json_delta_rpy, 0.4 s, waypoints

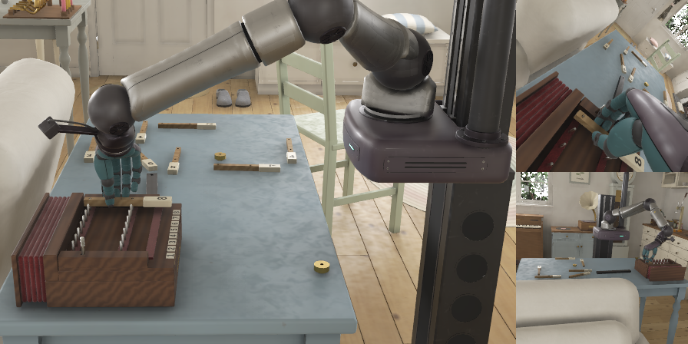R 594 141 884, 1 -6 -100, 12 -99 6, 7, tips 15 37 123, 21 59 125, 4 59 124, -12 56 121, -28 57 109. Base. Camera 397 1419 1431, -5 -93 -36, -100 4 2

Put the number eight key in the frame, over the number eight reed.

{"arm": {"position": {"x": -0.1, "y": 0.3, "z": -3.2}, "grip": 0.00, "thumb": {"thumb_x": 0.4, "thumb_y": 11.1, "thumb_z": -3.4}, "index": {"index_x": -0.8, "index_y": -8.5, "index_z": -2.7}, "middle": {"middle_x": -0.3, "middle_y": -1.4, "middle_z": -1.0}, "ring": {"ring_x": -0.3, "ring_y": -1.8, "ring_z": -0.8}, "little": {"little_x": 0.1, "little_y": 0.0, "little_z": 0.0}}}
